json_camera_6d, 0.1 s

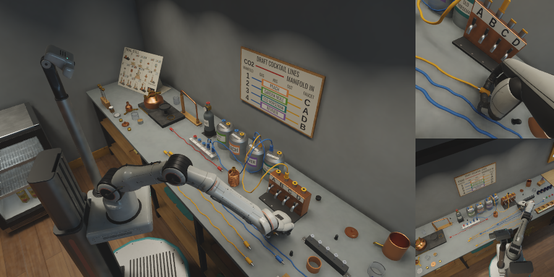R 324 463 1380, 3 76 64, 75 -44 50, 3, tips 24 49 154, 26 82 156, 9 64 87, -15 62 78, -32 60 71. Base. Camera 2029, -6 -79 -61
{"arm": {"position": [0.324, 0.463, 1.380], "rotation": [-0.665, -0.467, 0.583, 0.747, -0.444, 0.496], "gripper": 0.003, "thumb": [0.024, 0.049, 0.154], "index": [0.026, 0.082, 0.156], "middle": [0.009, 0.064, 0.087], "ring": [-0.015, 0.062, 0.078], "little": [-0.032, 0.060, 0.071]}, "base": [0.000, 0.000, 0.000]}

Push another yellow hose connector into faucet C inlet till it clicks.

{"arm": {"position": [0.324, 0.462, 1.380], "rotation": [-0.665, -0.467, 0.583, 0.746, -0.444, 0.496], "gripper": 0.000, "thumb": [0.026, 0.059, 0.150], "index": [0.028, 0.072, 0.150], "middle": [0.009, 0.064, 0.088], "ring": [-0.015, 0.062, 0.079], "little": [-0.031, 0.060, 0.072]}, "base": [0.000, 0.000, 0.000]}
